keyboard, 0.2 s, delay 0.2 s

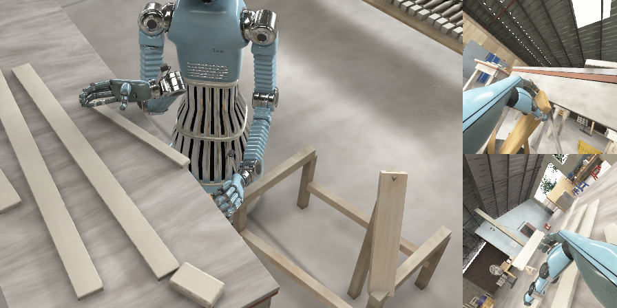R -363 1090 1335, -30 -4 -95, -95 0 30, 108, tips 16 23 126, 25 155 127, 7 155 127, -11 156 122, -28 156 103. L -32 1425 1236, -90 25 -35, -20 49 85, 64, tips 16 -75 127, 26 -156 128, 7 -156 130, -13 -175 116, -32 -164 95. Camera 2022, 2 70 72, 100 -3 0

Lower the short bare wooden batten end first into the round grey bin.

L> f34 i3 j3 x15
